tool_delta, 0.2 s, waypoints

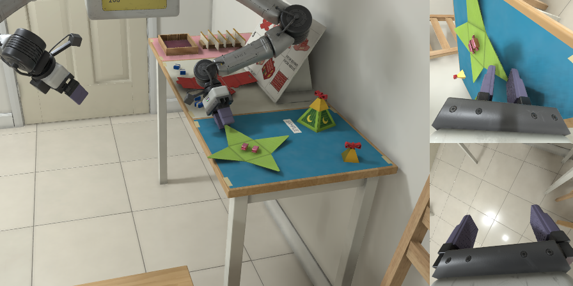R -353 530 1133, 32 77 55, 79 11 -60, 94. L 64 714 1322, 39 64 -66, -32 77 56, 23. Camera 739, 2 51 86, 100 -4 0

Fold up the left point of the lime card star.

R500500500 L500497503500500500477
